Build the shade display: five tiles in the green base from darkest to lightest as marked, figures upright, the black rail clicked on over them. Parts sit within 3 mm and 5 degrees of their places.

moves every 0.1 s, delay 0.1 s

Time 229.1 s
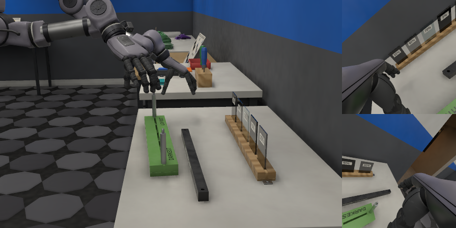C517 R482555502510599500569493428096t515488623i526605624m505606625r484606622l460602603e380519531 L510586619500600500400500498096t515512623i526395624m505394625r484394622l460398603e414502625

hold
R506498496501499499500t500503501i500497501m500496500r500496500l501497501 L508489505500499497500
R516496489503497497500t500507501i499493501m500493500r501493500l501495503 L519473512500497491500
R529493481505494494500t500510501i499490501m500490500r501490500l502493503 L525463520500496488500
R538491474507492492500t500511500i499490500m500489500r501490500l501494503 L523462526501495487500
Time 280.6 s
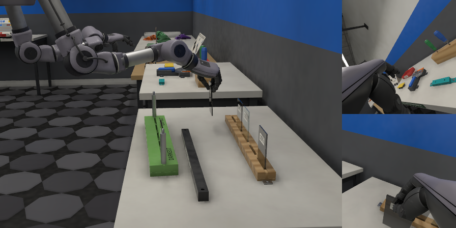C517 R540579607518589541598479504000t515538623i521551626m505551624r489550622l471551609e431546558 L443563754533580551438559448096t515512623i526395624m505394625r484394622l460398603e351551667

B499499500
B496493500
B490483500
R500500498 B482471500
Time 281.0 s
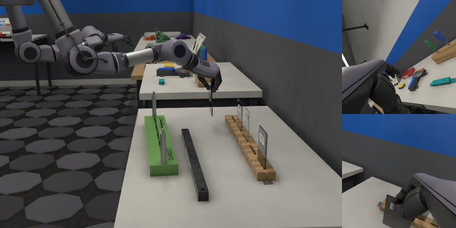C517 R540579606517589541598479504000t515538623i521551626m505551624r489550622l471551609e431546557 L443563753533580551438559449096t515512623i526395624m505394625r484394622l460398603e351551666

B475461500
B470453501
B467447501
B466446501
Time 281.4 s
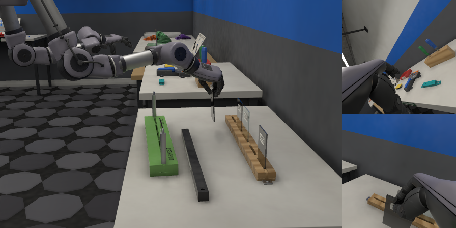C517 R540579586517589541598479504000t515538623i521551626m505551624r489550622l471551609e431546539 L443563733533580551438559448096t515512623i526395624m505394625r484394622l460398603e351551648

B466447500
B469451500
B475459500
B480467501
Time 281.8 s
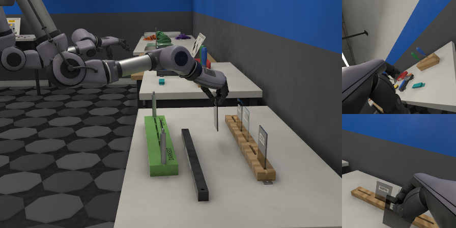C517 R540579560517589541598479504000t515538623i521551626m505551624r489550622l471551609e431546514 L443563707533580551438559448096t515512623i526395624m505394625r484394622l460398603e350551623

B487479501
hold
hold
hold
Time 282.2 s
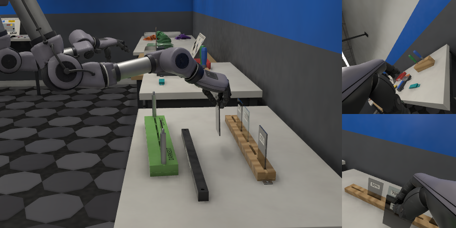C517 R540579551517589541598479505000t515538623i521551626m505551624r489550622l471551609e432546502 L443563698533580551438559448096t515512623i526395624m505394625r484394622l460398603e350551611

hold
Rt504527488i498481491r500496498
hold
hold
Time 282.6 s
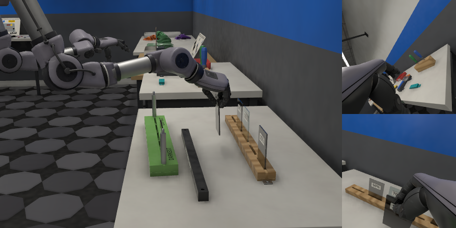C517 R540579552517589541598479505000t515538624i521551626m505551624r489549622l471551609e432546503 L443563699533580551438559448096t515512623i526395624m505394625r484394622l460398603e350551612

R490500493499498500500
R479501486499497500500
R468504481498496500500
R464505481498495500500
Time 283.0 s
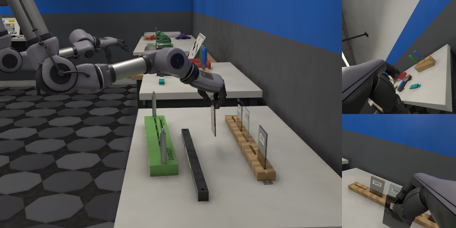C517 R535579549516590541597479507000t515538624i521551626m505551624r489549622l471551609e428547499 L443563699533580551438559448096t515512623i526395624m505394625r484394622l460398603e350551612

R470506487499495500500
R479506494499497500500
R490503498
hold
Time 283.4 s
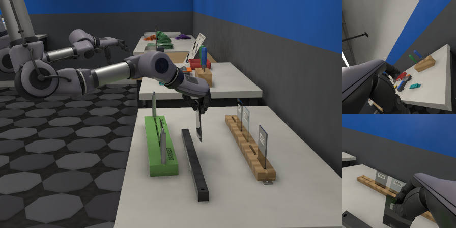C517 R523582544515591539597479513000t515538624i521551626m505551624r489549621l471551609e419548489 L443563699533580551438559448096t515512623i526395624m505394625r484394622l460398603e350551611

hold
R501500500
hold
hold
R482501499
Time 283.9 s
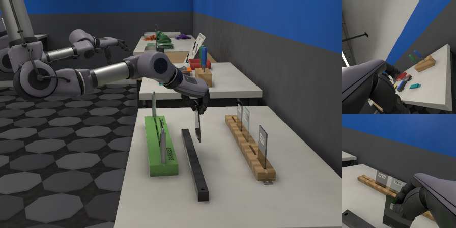C517 R523582544514591539597479513000t515538624i521551626m505551624r489549621l471551609e418549489 L443563699533580551438559448096t515512623i526395624m505394625r484394622l460398603e350551611

R463502497500499501500
R449504495500499502500
R450502495500500502500
R451502496
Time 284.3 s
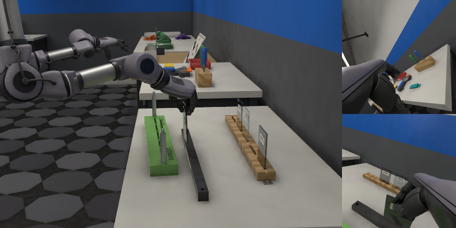C517 R511582543513591539597480514000t515538624i521551626m505551624r489549621l471551609e407549485 L443563699533580551438559448096t515512623i526395624m505394625r484394622l460398603e350551611

R457503497500500501500
R473506498
R491508500
R500508502
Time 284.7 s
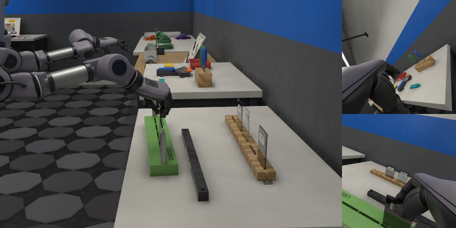C517 R493584542512591539597481513000t515538624i521551626m505551624r489549621l471551609e391549483 L442563699533580551438559448096t515512623i526395624m505394625r484394622l460398603e350551611

R500506502501499501500
R500505500503499501500
R501504496504500501500
R500503496t503527488i498480491r500497499
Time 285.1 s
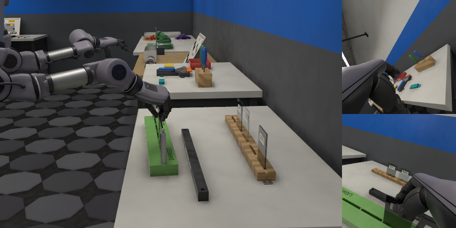C517 R493587542511590541597482514000t515538624i521551626m505551624r489549621l471551609e391549482 L443563699533580551438559448096t515512623i526395624m505394625r484394622l460398603e350551611

hold
hold
hold
R501505498502500500500
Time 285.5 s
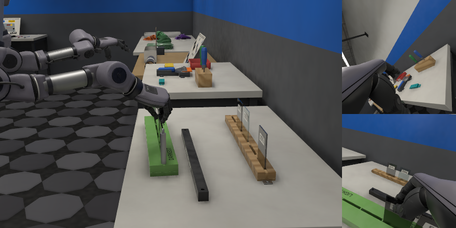C517 R493587542511590543598482513000t515538624i521551626m505551624r489550622l471551609e391548481 L443563699533580551438559448096t515512623i526395624m505394625r484394622l460398603e350551611

R501510496503500500500
R500511495503500500500
R500508498
hold
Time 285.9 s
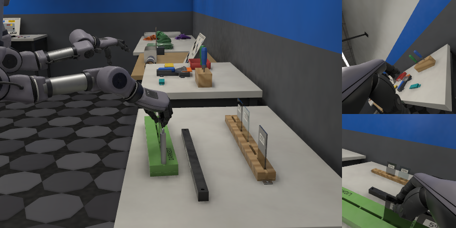C517 R493591540511588546598482512000t515538624i521551626m505551624r489549622l471551609e391548479 L443563699533580551438559448096t515512623i526395624m505394625r484394622l460398603e350551611

R500502500
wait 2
Rt501514495i499490496m500498499r500498499
R499503500t499500500i500499500m500499500r500499500
Rt500499500i500501500m500501500r500501500l500501500
hold
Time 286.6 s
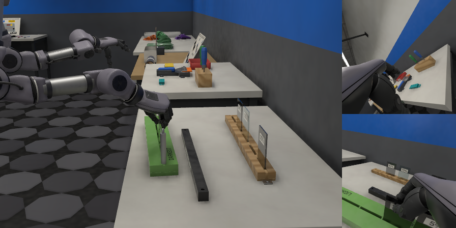C517 R494591540511588546597481512000t515537624i521552626m505551624r489549622l471551609e391548479 L443563699533580551438559448096t515512623i526395624m505394625r484394622l460398603e350551611

R499502500t500500499i500503501m500502500r500502500l500502500
Rt500500499i501506501m500502500r500502500l500502500
R500500500t500497499i501507500m500505500r500505500l499505500
R500498500t500492501i501512499m500509501r499507499l498511501
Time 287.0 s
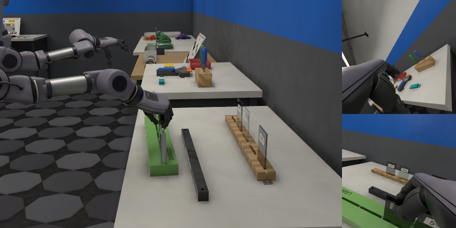C517 R494591540511588546598482512003t515535624i521554627m505553624r489551622l471553609e391548479 L443563699533580551438559448096t515512623i526395624m505394625r484394622l460398603e350551611

R500491500t500491501i501512499m500511502r499511500
R500483500t500495501i501509499r499508500l498507500
R502470499t500499500m500505500r499508501l499505500
R506462497500501500500m500502500
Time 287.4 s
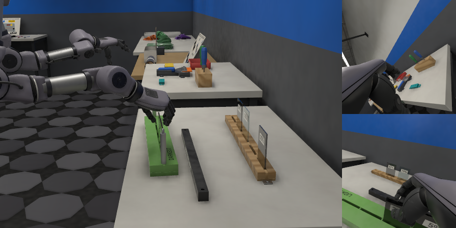C517 R493588540511588546597482512023t515527624i522566626m505564625r488561621l468563609e392547478 L443563699533580551438559448096t515512623i526395624m505394625r484394622l460398603e350551611

R521471490500502499500
R538488483500503499500r500501500
R547498478500503500500
R549501477500503500500i500499500
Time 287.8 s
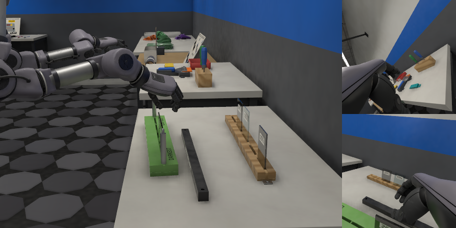C517 R504577535513588546598481509023t515528624i522566625m505566625r488566622l468567609e406543469 L443563699533580551438559448096t515512623i526395624m505394625r484394622l460398603e350551611

R549502477500503499500
R549503477499504499500
R548503477499504499500
R548503478499503499500
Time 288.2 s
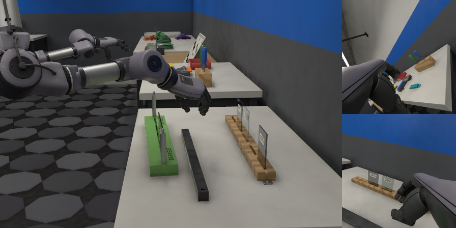C517 R522578526515588545598481506023t515528624i522566625m505566625r488566622l468567609e418540466 L443563699533580551438559448096t515512623i526395624m505394625r484394622l460398603e350551611

R549503477500503499500
R549503477500504499500
R549503477499504500500
R547503478499504499500
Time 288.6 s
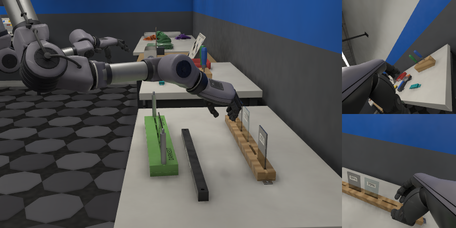C517 R542579516517588544598480501023t515528624i522565625m505566625r488566622l468567609e432536469 L443563699533580551438559448096t515512623i526395624m505394625r484394622l460398603e350551611

R545502480499503499500
R539503482499503499500
R529502487
R520503491499502500500
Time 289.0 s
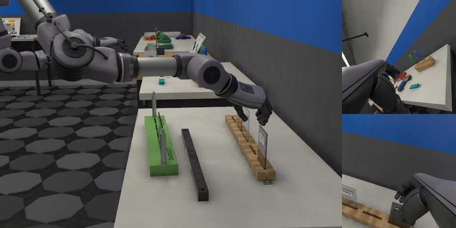C517 R561580508520588543598480497023t515528624i522565625m505566625r488566622l468567609e447531477 L443563699533580551438559448096t515512623i526395624m505394625r484394622l460398603e350551611

R510502496
hold
hold
hold
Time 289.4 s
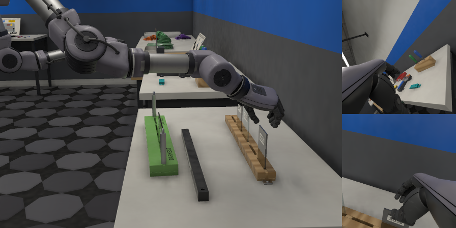C517 R566580505520588542598480496023t515528624i522565625m505566625r488566622l468567609e452529481 L443563699533580551438559448096t515512623i526395624m505394625r484394622l460398603e350551611

hold
hold
R500513500t500503500i500497500m500497500r500496500l501497500
R500525500t500504500i500496500m500495500r500494500l501495500
R500527501t500504500i500495500m500495500l501495500
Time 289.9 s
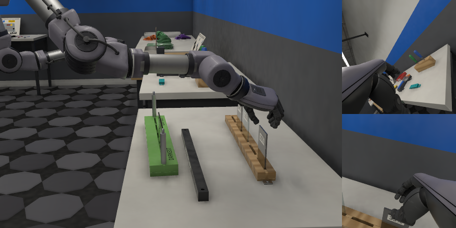C517 R566582505520588542598480496022t515528624i522565625m505565625r488565622l468566609e453529482 L443563699533580551438559448096t515512623i526395624m505394625r484394622l460398603e350551611

R500521500t500504500i500495500m500495500r501494500l501495500
R500513500t500504500i500495500m500495500r501494500l501495500
R500508500i500495500m500495500r501494500l501495500
Rt500504500i500495500m500495500r501494500l501495500
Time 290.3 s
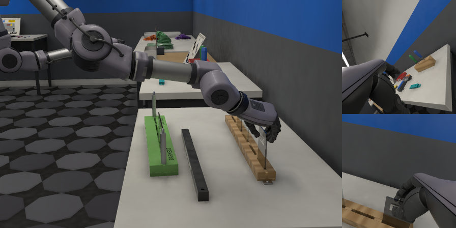C517 R566591505520588542598480496010t515533624i521559625m505559625r488557622l469560609e455528487 L443563699533580551438559448096t515512623i526395624m505394625r484394622l460398603e350551611

Rt500504500i500495500m500495500l501495500
Rt500504500i500495500m500495500l501496500
Rt500501500i500499500m500499500r500498499l501496500
Rt501512496i500495497m500498498r500497499l501496500
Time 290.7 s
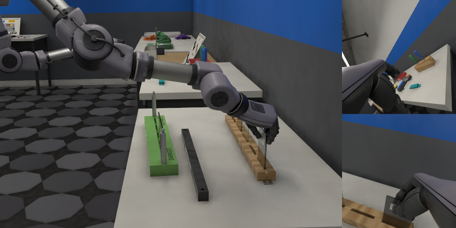C517 R566592505520588542598479496002t515536625i521553626m505553626r489552622l471554610e456528487 L443563699533580551438559448096t515512623i526395624m505394625r484394622l460398603e350551611

Rt502523490i499489495m500495497r500496498l500498499
Rt504530485i499486493m500493496r500495498l500496499
Rt504528486
R500499499t504528487i499485493m500492496l500496499
R500493499l500495499
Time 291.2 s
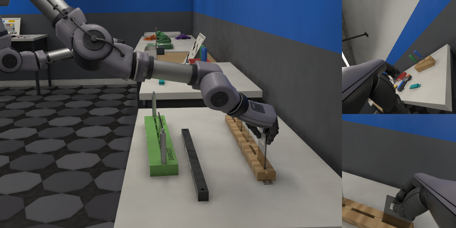C517 R566592505520588542598480496000t515539623i521552625m505552625r489552622l471553610e456528487 L443563699533580551438559448096t515512623i526395624m505394625r484394622l460398603e350551611

R499485500l500495499
R496472500500500500500l500495499
R488466499500499500500
R470474500500498500500
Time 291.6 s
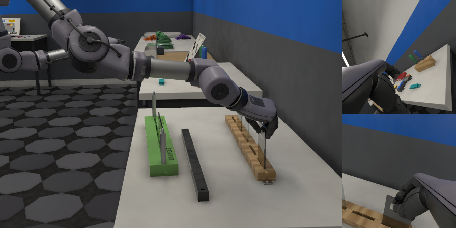C517 R565586505520588542598480497000t515539624i521552625m505551625r489551622l471550610e453529483 L443563699533580551438559448096t515512623i526395624m505394625r484394622l460398603e350551611

R453489502499497500500
R444499507499497500500i499484493l499499500
R445500511500497500500l499499500
R450500513500496500500l498499500
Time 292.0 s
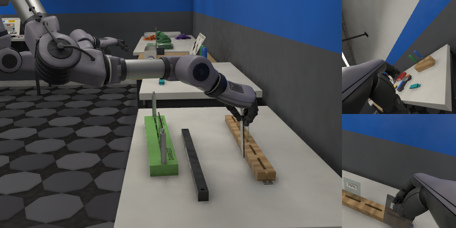C517 R549579506519589541598479500000t516539624i521553625m505551625r489550621l472549609e437533467 L443563699533580551438559448096t515512623i526395624m505394625r484394622l460398603e350551611

R454501512l498500500
R466502509500497500500l498500500
R477501506l498500500
R490500503m500494497l500498499
